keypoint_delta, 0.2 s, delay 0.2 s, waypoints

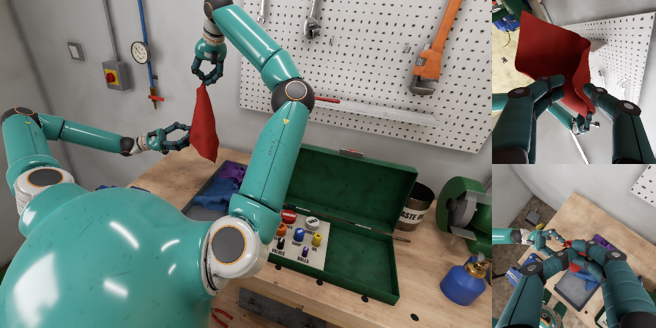R -116 233 835, -22 86 46, 94 7 33, 0, tips 0 -3 143, 12 5 145, -12 4 145. L -189 433 842, 96 -26 4, -15 -40 90, 25, tips 0 22 145, 12 -21 147, -12 -21 146. Base. Camera 665, 3 55 83, 100 -5 0

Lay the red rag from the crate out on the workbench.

R501500500498500499498500500t500514493i500487494m500489494 L509498501500499503501502495t500500500i500499500m500500500 B500500500
